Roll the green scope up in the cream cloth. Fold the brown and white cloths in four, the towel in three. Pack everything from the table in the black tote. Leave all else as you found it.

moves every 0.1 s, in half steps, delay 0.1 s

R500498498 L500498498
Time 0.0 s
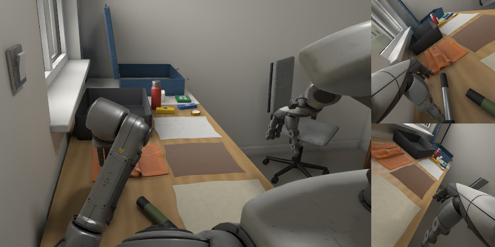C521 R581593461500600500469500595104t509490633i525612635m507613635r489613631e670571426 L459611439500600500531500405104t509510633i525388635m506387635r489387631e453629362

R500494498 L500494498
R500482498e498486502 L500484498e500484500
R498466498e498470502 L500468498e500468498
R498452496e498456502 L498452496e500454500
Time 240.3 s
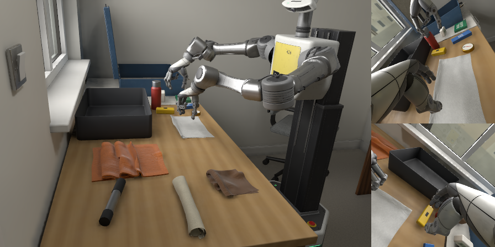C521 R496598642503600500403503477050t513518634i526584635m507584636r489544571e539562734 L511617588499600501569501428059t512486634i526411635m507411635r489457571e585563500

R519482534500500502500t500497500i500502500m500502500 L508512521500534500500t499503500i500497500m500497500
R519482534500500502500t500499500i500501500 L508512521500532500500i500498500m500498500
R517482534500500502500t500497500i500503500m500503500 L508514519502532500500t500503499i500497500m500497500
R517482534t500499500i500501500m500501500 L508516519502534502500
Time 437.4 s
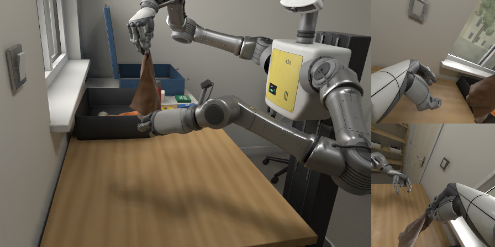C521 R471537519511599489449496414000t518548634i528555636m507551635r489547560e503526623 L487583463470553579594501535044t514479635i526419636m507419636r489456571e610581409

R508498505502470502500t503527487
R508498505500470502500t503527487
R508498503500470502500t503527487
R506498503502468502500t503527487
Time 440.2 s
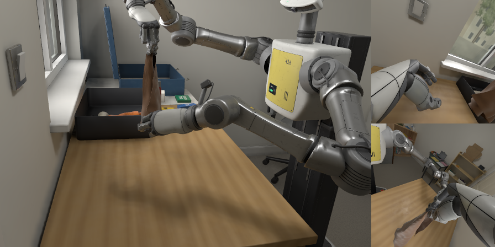C521 R476537520506600504556500417000t518548634i528555636m507551635r489547560e503526599 L487583463470553579594501535044t514479635i526419636m507419636r489456571e610581409

Rt503527487
Rt503527487
Rt503527487 L502498502500502500500t500499500i500501500m500502500
Rt503527487 L495496506500506500500
Rt503527487 L485496509500512500500i500502500
Rt503527487 L477494512502518500500
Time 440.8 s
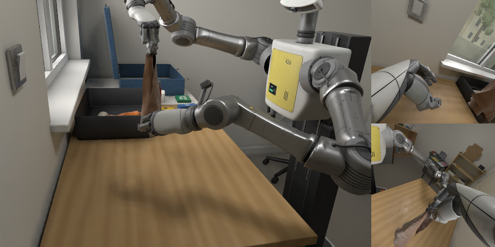C521 R476537520506600504556500417000t518548634i528555636m507551635r489547560e503526599 L486583463472552580595500533042t514478635i526420636m507421636r489456571e607580409

Rt503527487 L473494513504522500500t500499500m500501500
Rt503527487 L472492517504526500500
Rt503527487 L472490521504528500500t500499500i500501500
Rt503527487 L473490525504528500500
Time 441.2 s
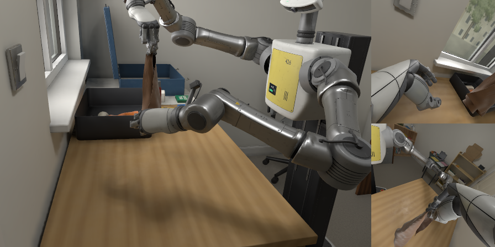C521 R475538520506600504556500417000t518548634i528555636m507551635r489547560e503526599 L481582465484550585598500519040t514478635i526421636m507421636r489456571e600579411

Rt503527487 L475492528504526500500t500499500m500501500
Rt503527487 L479492530502526500500
Rt503527487 L483492532502526500500t500499500i500501500
Rt503527487 L486492535502528500500
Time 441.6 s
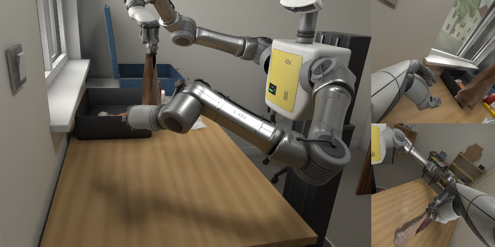C521 R475538520506600504556500417000t518548634i528555636m507551635r489547560e503526599 L476581471501548588600500499038t514477635i526422636m507422636r489456571e587580416

Rt503527487 L486494537504528500500t500499500m500501500
Rt503527487 L486492539504526498500
Rt503527487 L486492541502526498500
Rt503527487 L487492545502528500500
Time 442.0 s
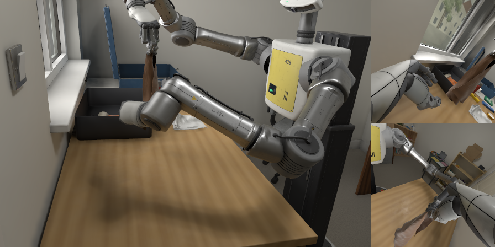C521 R475538520506600504556500417000t518548634i528555636m507551635r489547560e503526599 L474580478519545587598500479037t514476635i525423636m507423636r489456571e575580423

Rt503527487 L489494547502528500500t500499500i500501500
Rt503527487 L491494549502528498500
Rt503527487 L491494549502526498500m500501500
Rt503527487 L493494548502524498500
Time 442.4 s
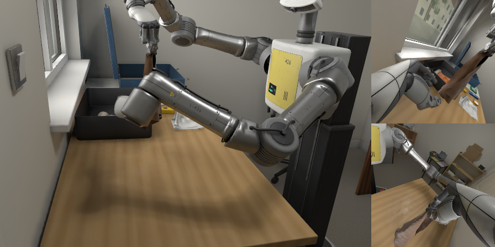C521 R475537520506600504556500417000t518548634i528555636m507551635r489547560e503526599 L472579487536543583592500460035t514475635i525424636m507423636r489456571e563578432

Rt503527487 L498496542502520498500
Rt503527487 L501494534502516498500
Rt503527487 L501496526500510500500
Rt503527487
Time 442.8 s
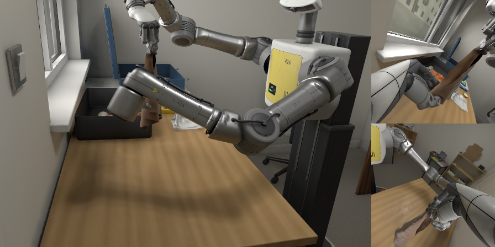C521 R475538521506600504556500417000t518548634i528555636m507551635r489547560e503526599 L471578495549541577585500447035t514475635i525424636m507424636r489456571e554575440

Rt503527487 L501498506500502500500
Rt503527487
Rt503527487
Rt503527487 L504498502t500499500i500501500
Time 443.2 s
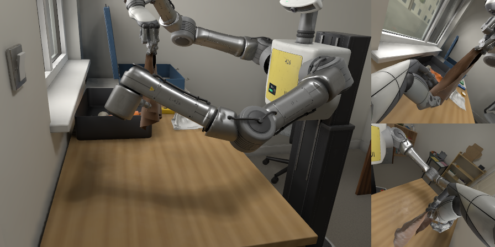C521 R476537520506600504556500417000t518548634i528555636m507551635r489547560e503526599 L471578496551541576583500444035t514475635i525424636m507424636r489456571e552574442

Rt503527487 L507500509
Rt503527487 L511504515
Rt503527487 L514510521e504508498
Rt503527487 L516512526
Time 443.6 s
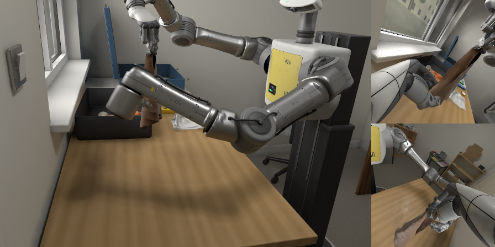C521 R476537521506600504556500417000t518548634i528555636m507551635r489547560e503526599 L472578498551541576583500444034t514475635i525425636m507424636r489456571e553575442

Rt503527487 L517512530
Rt503527487 L519512532t500499500m500501500
Rt503527487 L519514532
Rt503527487 L519514530500498500500
